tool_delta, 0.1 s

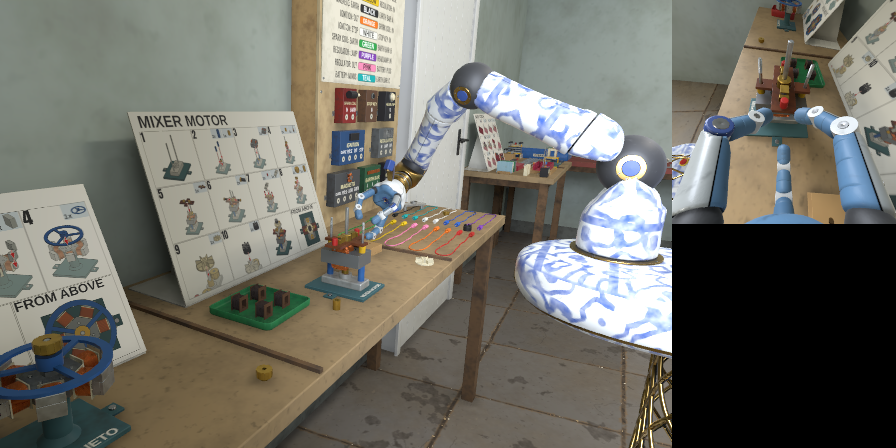R 85 274 1121, -52 44 -74, -67 32 66, 43, tips 0 -23 147, 20 11 147, -37 21 147. Base. Camera 412, 1 25 97, 100 -3 0

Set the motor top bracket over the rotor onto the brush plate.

R510496493499497499501t500492500i507504500m511494500 B500500500
